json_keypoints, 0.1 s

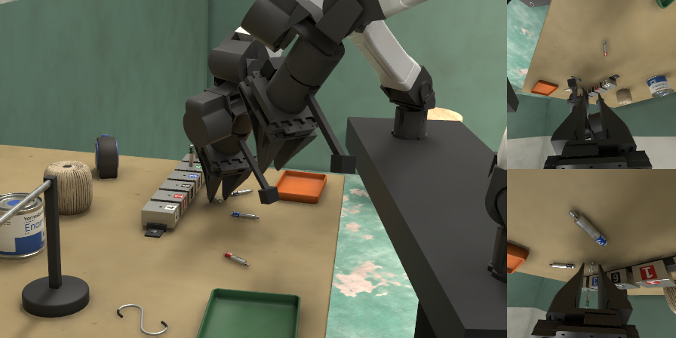R 429 -57 13, 29 -53 -80, 88 48 0, 25. L 357 157 141, 36 -51 -78, 82 57 0, 24. Camera 419 1121 461, -4 -95 -32, -100 2 4
{"right": {"points": [394.6, 6.8, 109.1, 409.8, -67.5, 13.5, 448.9, -46.1, 13.5]}, "left": {"points": [313.9, 218.3, 234.6, 374.8, 169.1, 141.1, 339.0, 144.2, 141.0]}}

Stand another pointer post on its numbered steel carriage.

{"right": {"points": [394.8, 6.6, 109.3, 417.4, -63.3, 13.5, 441.2, -50.3, 13.5]}, "left": {"points": [314.0, 217.9, 234.7, 375.0, 168.8, 141.2, 339.2, 143.9, 141.1]}}
